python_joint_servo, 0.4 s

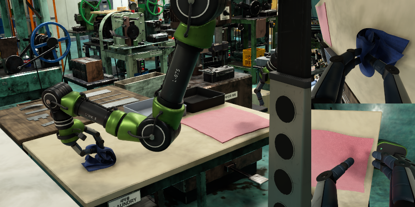R joints 16 -13 135 23 -85 152, 412 -263 90, 4 2 -100, -95 -32 -5, 41, tips 0 -30 145, 12 28 146, -12 28 147. L joints 44 15 96 6 -113 -121, 439 438 59, 15 -70 -70, -12 69 -71, 2, tips 0 10 145, 12 -9 148, -12 -8 148. Torso joints 593. Base. Camera -782 717 581, 88 -37 -29, -40 -91 -7
right.servo_j([0.271, -0.228, 2.355, 0.397, -1.481, 2.648])
right.gripper.move(0.041)
right.move_thumb(0.000, -0.030, 0.145)
right.move_index(0.012, 0.028, 0.146)
right.move_middle(-0.012, 0.028, 0.147)
left.servo_j([0.770, 0.253, 1.676, 0.098, -1.965, -2.113])
left.gripper.move(0.002)
left.move_thumb(0.000, 0.010, 0.145)
left.move_index(0.012, -0.009, 0.148)
left.move_middle(-0.012, -0.008, 0.148)
torso.move(0.593)
base.move(0.000, 0.000, 0.000)

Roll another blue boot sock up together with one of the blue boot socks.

right.servo_j([0.269, -0.228, 2.355, 0.395, -1.481, 2.648])
right.move_index(0.012, 0.029, 0.146)
right.move_middle(-0.012, 0.029, 0.147)
left.servo_j([0.807, 0.272, 1.585, 0.156, -1.947, -2.108])
left.gripper.move(0.000)
left.move_thumb(0.000, -0.016, 0.130)
left.move_index(0.012, 0.016, 0.135)
left.move_middle(-0.012, 0.015, 0.135)
